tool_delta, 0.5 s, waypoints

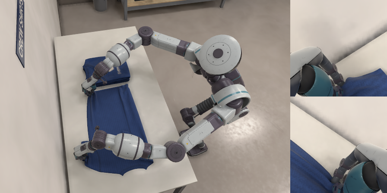R -333 1486 1056, 1 100 0, -96 1 -28, 0, tips 24 54 151, 34 70 154, 6 66 152. L -304 1470 551, -1 100 0, 96 1 28, 0, tips 21 -56 151, 32 -68 155, 6 -61 152. Base. Camera 1509, 5 82 57, 100 -6 0

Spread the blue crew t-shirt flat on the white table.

R500491485496500500500t502527487i495477490m500493496 L500532453504500500500t505472486i496525488m500504498 B500500500
